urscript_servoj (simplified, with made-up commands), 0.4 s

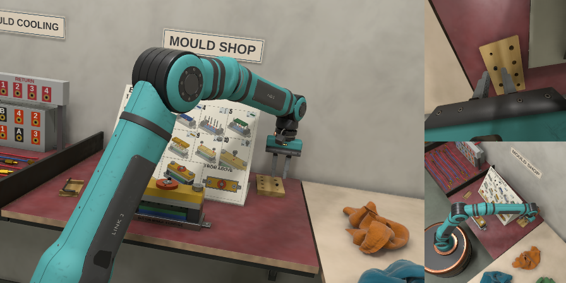R joints 11 23 81 0 76 -30, 866 -154 60, 0 0 -100, -34 94 0, 26. Base. Camera -311 -484 444, 87 43 -24, 47 -88 11
servoj([0.1883, 0.3980, 1.4051, -0.0003, 1.3334, -0.5322])
rq_move(194)
set_base([0.000, 0.000, 0.0000])

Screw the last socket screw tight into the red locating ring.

servoj([0.1880, 0.4068, 1.4410, -0.0003, 1.2881, -0.5317])
set_base([0.000, 0.000, -0.0002])
